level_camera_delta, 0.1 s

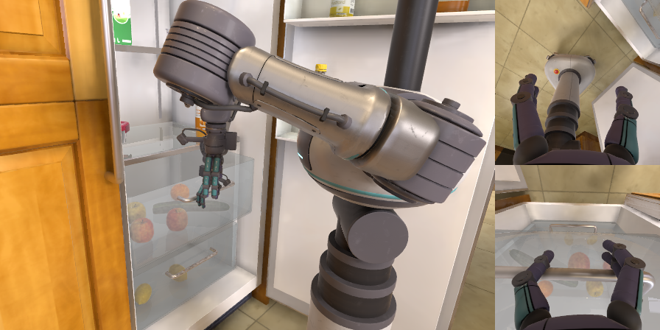R -97 384 860, -8 99 10, -55 4 -83, 54, tips 0 -33 96, 8 33 97, -8 33 96. L -52 214 559, 0 100 0, 8 0 100, 83, tips 0 50 96, 8 -49 97, -8 -49 97. Camera 1003, 1 30 95, 100 -4 0

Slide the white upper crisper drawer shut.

R476499520503499506503t500498500i500500500m500501500 L500500500
